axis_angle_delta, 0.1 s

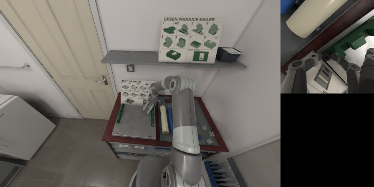R 686 91 64, -1 1 -100, -76 64 2, 24, tips 0 -27 176, 30 121 160, 0 20 177, -30 121 160. Base. Camera 22 165 891, 72 7 -69, 10 -99 0

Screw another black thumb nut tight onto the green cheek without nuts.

position: 0.0 0.1 0.0; rotation: -0.01 0.04 -1.00 13.1; gripper: 0.7; thumb: 0.0 1.3 -0.4; index: 0.0 -0.7 0.5; middle: 0.0 -1.7 -0.6; ring: 0.0 -0.7 0.5
base: 0.0 0.0 0.0
